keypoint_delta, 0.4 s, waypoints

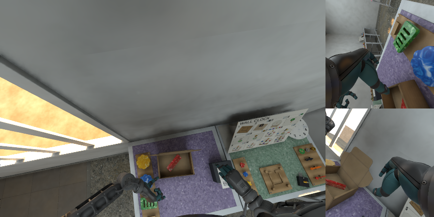R 283 758 -38, -33 83 46, -47 -56 68, 28, tips 15 17 124, 15 77 125, 6 43 75, -10 40 66. L -15 874 -134, 68 69 26, -36 0 93, 59, tips 15 4 125, 15 -97 126, 6 -44 74, -10 -40 66. Base. Head -11 69. Camera 989, 0 93 36, 100 0 0

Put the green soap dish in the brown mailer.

R500500500497498503502503497t500500500i500500500m500500500r500500500 L424524430529502457489501457t500500500i500500500m500500500r500500500 B500500500
